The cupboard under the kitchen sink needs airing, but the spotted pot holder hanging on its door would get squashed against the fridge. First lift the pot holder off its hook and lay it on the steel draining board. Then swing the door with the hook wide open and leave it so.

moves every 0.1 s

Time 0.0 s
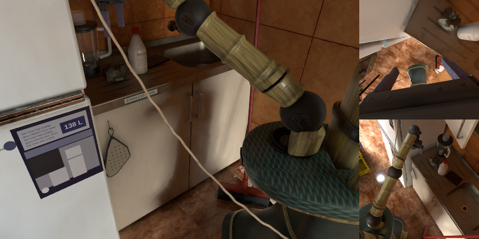C534 R447551457500600500515500599110e507534429

hold
R499502499499501500500e508490497
R499506496499503501500e518473493
R499508494498504502500e520471492
R499511493498505503500e519476494
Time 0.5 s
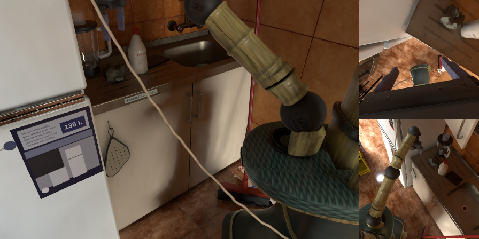C534 R447554455498600498519502598110e513526426

R497518493497507504500e521475494
R498523491496508505500e522476493
R499527490496509507500e522477493
R500534492496510509500e524478493
R501540493496510510500
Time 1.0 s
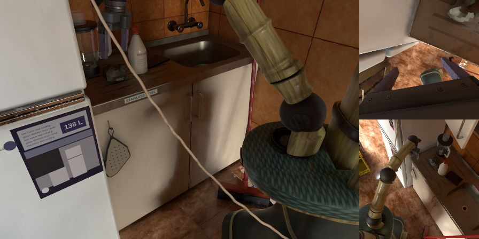C534 R446570450485599492534513593110e525513423

R503545496497510512500
R504550498499510514500
R505552500501510514500
R506552503502510514500
R506552505503509515500
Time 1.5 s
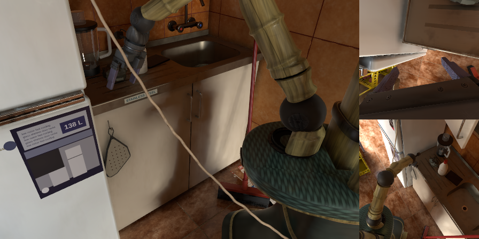C534 R448598450459591497546524585110e534507423

R506550506504509515500
R506549506505509515500
R505549506507509514500
R505546507508510513500
R504544506509509513500
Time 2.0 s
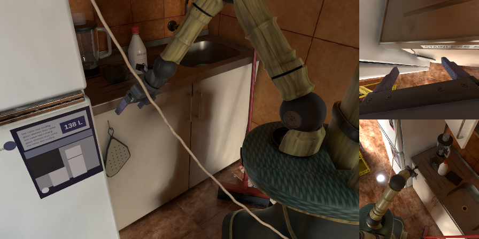C534 R451625453438577516554527580110e535515440

R503542506509509513500
R502541505510510513500
R500540503511511512500
R499538502511511512500
R499535501512511511500
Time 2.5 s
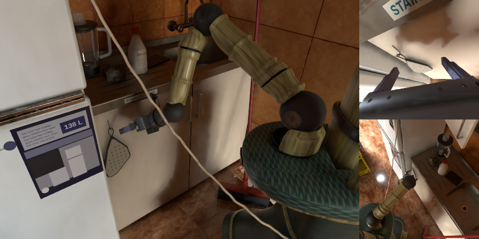C534 R452647455428556541562526574110e521542455

R499533500512512509500
R497530498512513508500
R496527497513513508500
R496524496512512507500
R495521494511511506500
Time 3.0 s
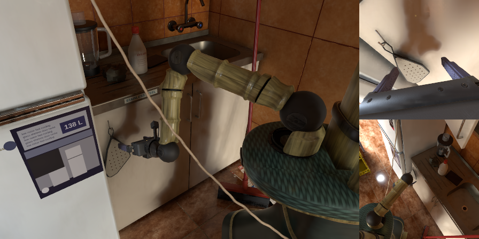C534 R450663453434533567575521563110e502571448

R496515494509509505500
R497510496506506503500
R499504499503504501500
hold
hold
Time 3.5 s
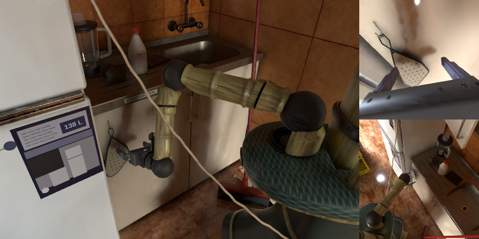C534 R449667452439525575579519558110e496582441

hold
R500500500
R498500499
R491502497
R484504495499499501500e498507497
R478506495
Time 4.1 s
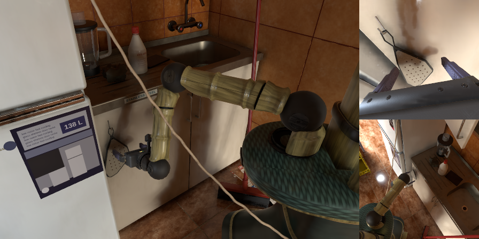C534 R444668450438525574579520559110e496584440

R475507498
R478507503
R483506509
R487504512500500501500
R491504511
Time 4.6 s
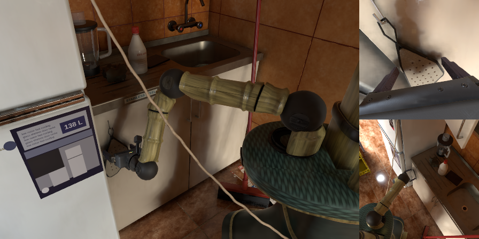C534 R433671454438525574578520559110e494588438

R495502507
R498500503
R499500501
R500500501500500500493
hold
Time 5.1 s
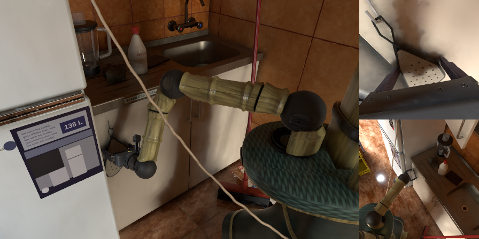C534 R432672455438525574578520559103e495589438

R500500499500500500493
hold
R500500500500500500493
hold
R501499500500500500493
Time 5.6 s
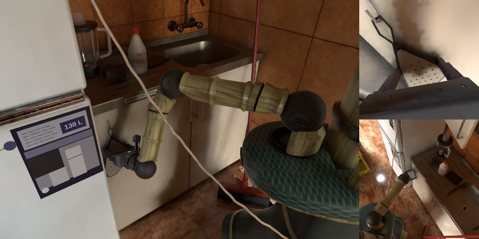C534 R432672455438525574578520559093e494589438

hold
R500499500
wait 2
R500499500
R500494500
R501488500499500499500
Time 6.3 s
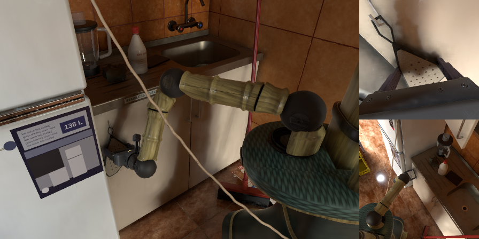C534 R432670455438525574578520559093e495588438

R501486500
R502488498500500500500
R507494492
R511497487
R515499484e499501498
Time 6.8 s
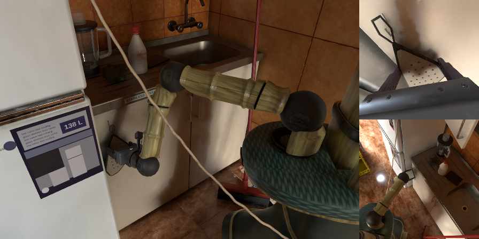C534 R436666451438526574578520559093e495582438

R516500485e500503500
R511500491e499501498
Re499500498
hold
hold
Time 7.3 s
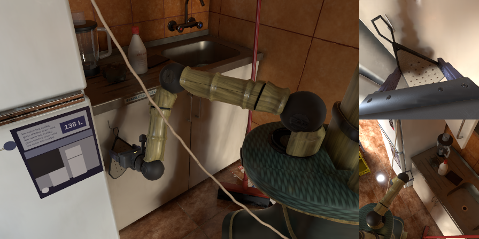C534 R440666448438526574579520559093e494583438

R507494504498498501500
R515486508496496502500
R524478514493493503500
R529472518491491504500
R532467521489491504500
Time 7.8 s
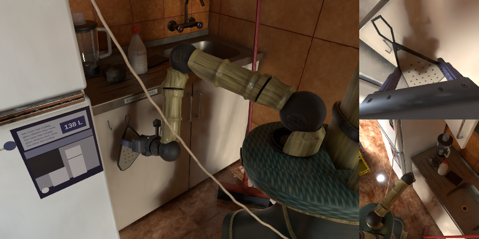C534 R451656455429531563570531564093e502570448

R532466520488493503500e543454536
R531465520487495502500e549452533
R530464521486496501500e553447524
R528463521484497500500
R526463521483499498500
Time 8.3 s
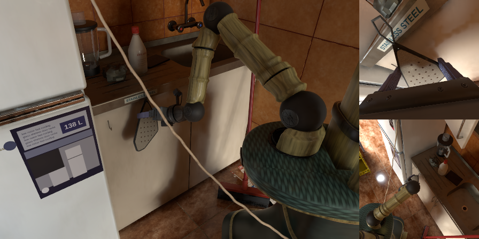C534 R468636466424545547565550558093e530542463

R524464521483501496500
R521466520483502495500
R518470519483504494500
R515472518484505493500
R512475517484506493500
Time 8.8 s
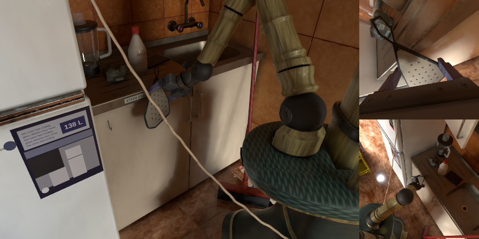C534 R478619477433566535574557536093e557515455

R511477517484507492500
R509480517485507492500
R507482516485507492500
R506485516485508491500
R505486516486508491500
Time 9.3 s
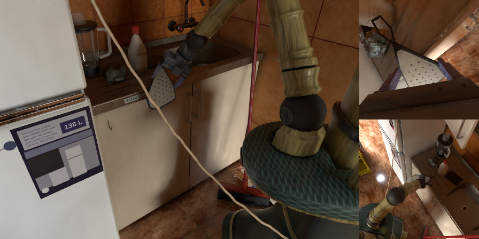C534 R483609486449583522586551508093e560506444

R504487517487508491500
R504488518486509491500
R503490519486509491500
R503493520487510491500
R502495522487510492500
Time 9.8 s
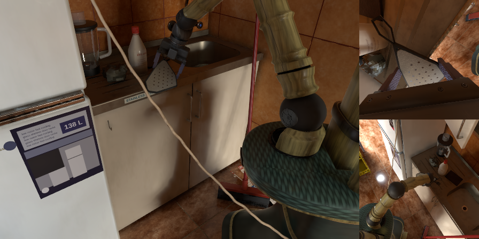C534 R484603497466594507592534481093e550508442

R501496523487510492500
R501499525487510492500
R501501526488511492500
R501503530488511493500
R501505532488511493500
